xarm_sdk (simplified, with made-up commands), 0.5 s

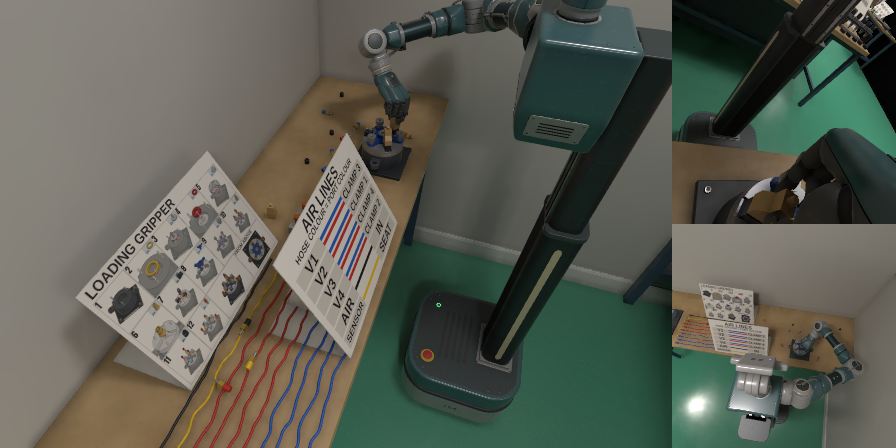R 398 -221 137, 0 3 -100, -85 53 2, 7, tips 15 31 124, 15 61 125, 7 45 62, -10 43 56, -22 42 51. Base. Camera 189 899 884, 23 -64 -73, -94 -33 0
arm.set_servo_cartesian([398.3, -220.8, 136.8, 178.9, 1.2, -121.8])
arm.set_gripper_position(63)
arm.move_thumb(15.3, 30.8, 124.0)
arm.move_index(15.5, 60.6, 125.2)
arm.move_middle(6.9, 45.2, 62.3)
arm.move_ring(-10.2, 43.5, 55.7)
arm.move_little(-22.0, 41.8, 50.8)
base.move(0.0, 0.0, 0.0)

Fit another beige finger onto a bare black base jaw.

arm.set_servo_cartesian([398.5, -220.3, 132.8, 178.9, 1.3, -121.8])
arm.set_gripper_position(0)
arm.move_thumb(16.7, 41.9, 120.7)
arm.move_index(17.9, 49.1, 121.4)
arm.move_middle(6.9, 44.7, 62.5)
arm.move_ring(-10.5, 42.9, 55.8)
arm.move_little(-21.2, 41.0, 50.7)
base.move(0.1, 0.1, 0.0)
